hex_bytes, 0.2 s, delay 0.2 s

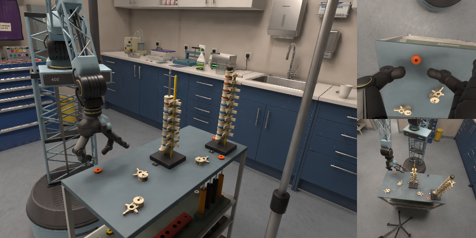R -285 488 807, 1 100 2, 61 -2 79, 46, tips 0 -36 158, 30 124 157, 0 34 160, -30 122 159. Camera 557, 2 36 93, 100 -6 0

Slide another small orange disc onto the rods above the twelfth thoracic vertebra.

8017FC80E7FF7F87FBB23800800800800800800800800800800800800
